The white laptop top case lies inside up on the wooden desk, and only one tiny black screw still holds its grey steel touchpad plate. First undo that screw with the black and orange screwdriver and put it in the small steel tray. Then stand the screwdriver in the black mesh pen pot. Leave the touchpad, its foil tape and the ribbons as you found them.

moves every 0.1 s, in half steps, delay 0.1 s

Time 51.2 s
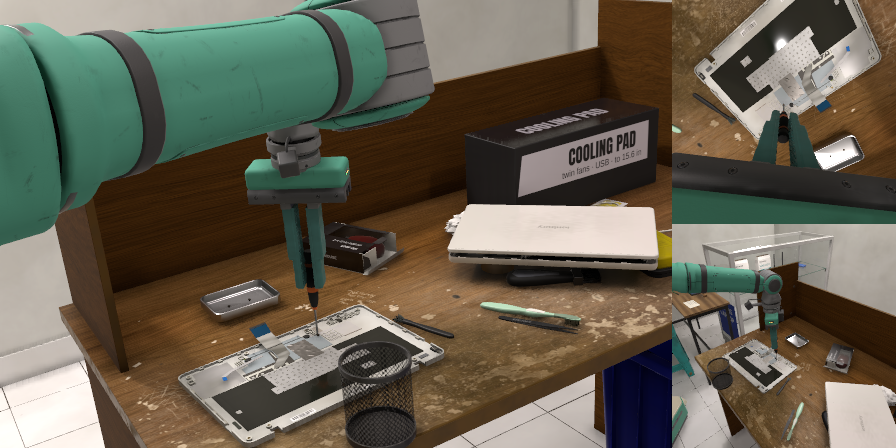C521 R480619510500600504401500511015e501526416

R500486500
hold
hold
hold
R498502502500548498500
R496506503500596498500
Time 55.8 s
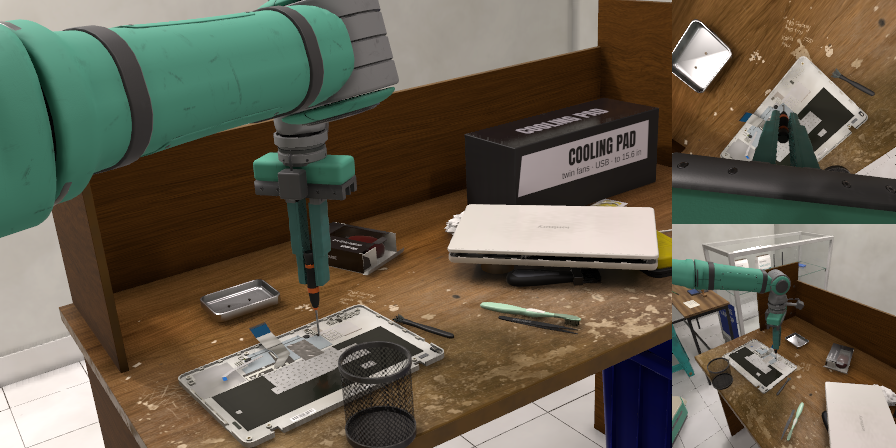C521 R481619512499600497595500469015e494526421

R496504499500378500500
R498504498500380500500
R497504496500378500500
R497504496500378500500
R497504496500378500500
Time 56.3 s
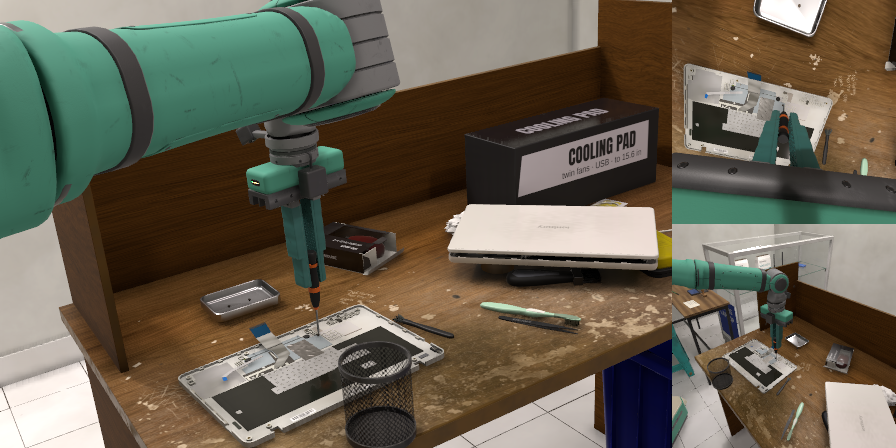C521 R480619512502600499569500572015e495526420

R499504496498380498500
R501504496498380498500
R501504494500378500500
R503504493500378500500
R503504495500380500500
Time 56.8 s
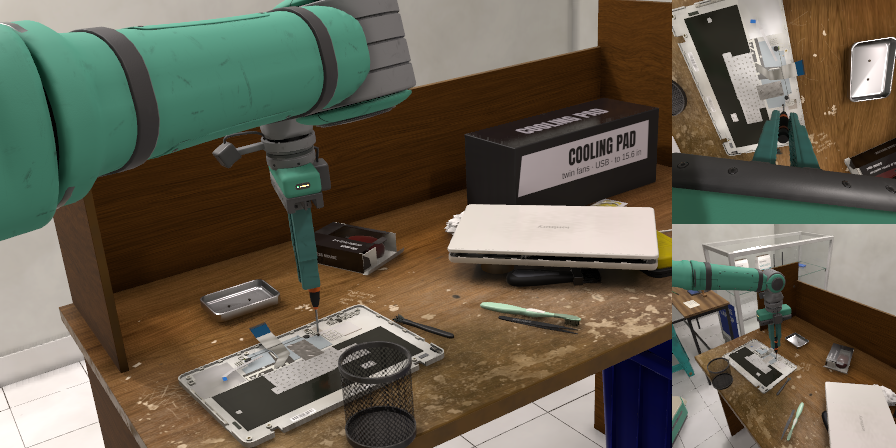C521 R479619511503600501477500597015e498526418

R503504495498382498500
R503504495500384498500
R506504497500386498500
R506500497498406500500
R504490499498450498500
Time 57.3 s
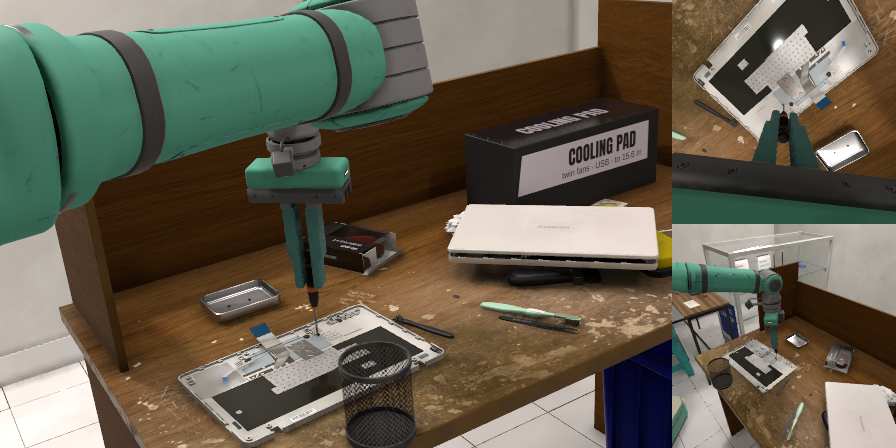C521 R480619510500600503401499517015e501526416

R502484500
hold
hold
hold
R497476507506540501509
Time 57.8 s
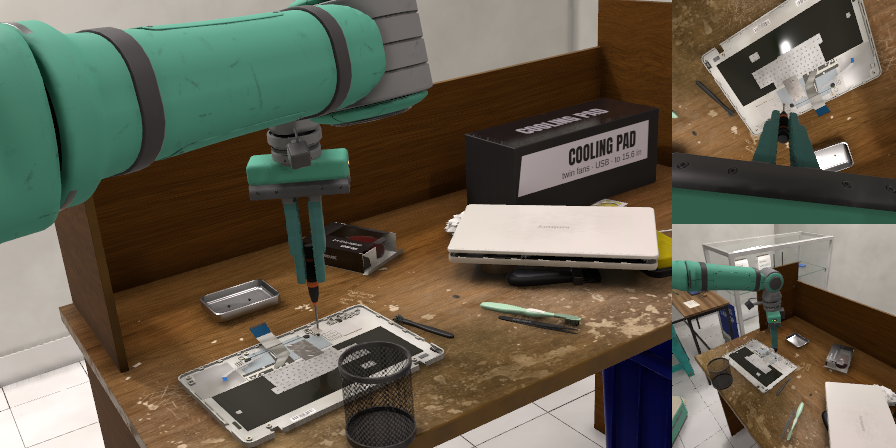C521 R480617510500600503400500504015e501525416

R496456513511582502500
R497462519515598506500
R496482523519598507500
R498488525522598510500
R496490527522598512500
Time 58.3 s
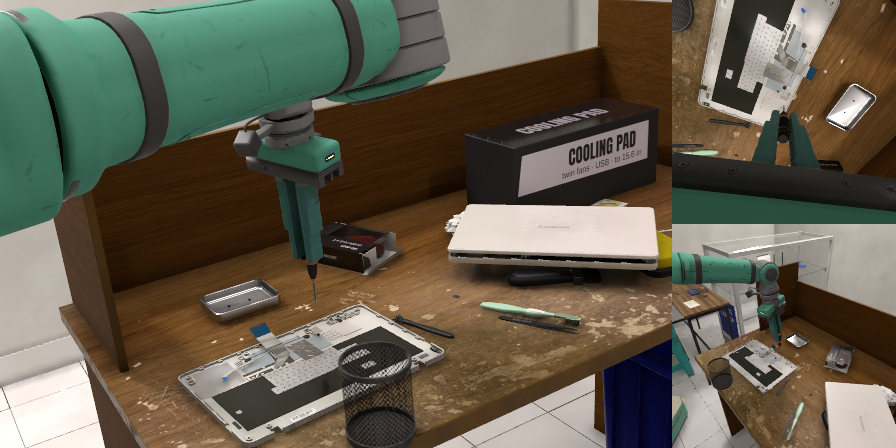C521 R479609515503599515430491571015e504520413

R496490527523596516500
R497492529526596520500
R499498531528594524500e516516485
R497506533529592528500e512526488
R498512537531588529500e510534488
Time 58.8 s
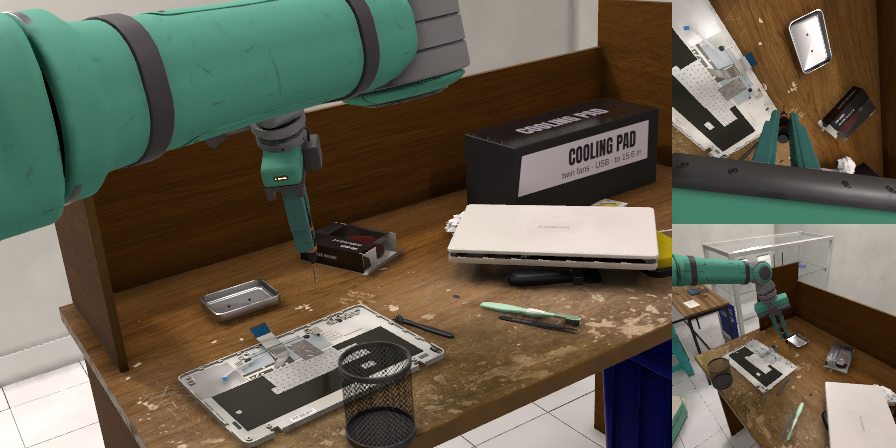C521 R479608522507594533513466593015e508521410

R499516541536586531500
R499522543537584536500
R499522543539582540500
R499522543540582544500
R497522543541578548500
